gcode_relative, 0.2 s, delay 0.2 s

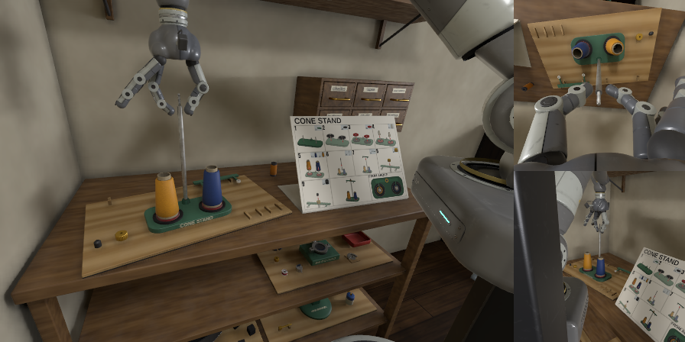R 703 -100 1079, 0 0 -100, 78 63 0, 22, tips 0 -24 176, 30 124 157, 0 22 178, -30 124 157. Base. Camera 347 447 1170, 24 -89 -38, -96 -28 5

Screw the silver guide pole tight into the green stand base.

G91 G1 X-0.7 Y-0.1 Z-0.1 A0.0 B-0.1 C21.8 S22.1
